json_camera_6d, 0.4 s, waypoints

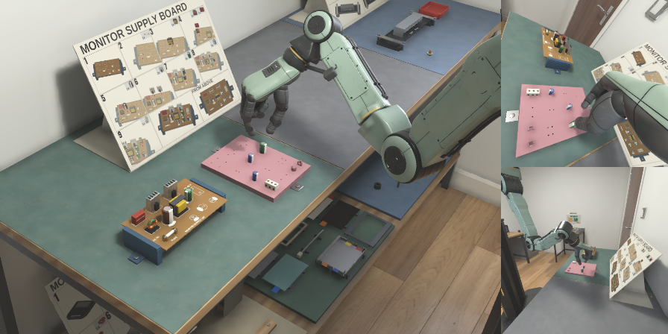R 25 -89 1458, -8 81 58, -96 9 -26, 11, tips 19 35 149, 21 78 150, 8 52 89, -13 48 80. Camera 876, 6 -80 -59
{"arm": {"position": [0.025, -0.089, 1.458], "rotation": [0.266, 0.582, -0.769, -0.961, 0.093, -0.262], "gripper": 0.011, "thumb": [0.019, 0.035, 0.149], "index": [0.021, 0.078, 0.150], "middle": [0.008, 0.052, 0.089], "ring": [-0.013, 0.048, 0.080]}}

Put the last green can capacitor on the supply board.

{"arm": {"position": [0.033, -0.081, 1.478], "rotation": [0.341, 0.572, -0.746, -0.937, 0.139, -0.322], "gripper": 0.011, "thumb": [0.019, 0.035, 0.149], "index": [0.021, 0.078, 0.150], "middle": [0.008, 0.052, 0.089], "ring": [-0.013, 0.049, 0.079]}}
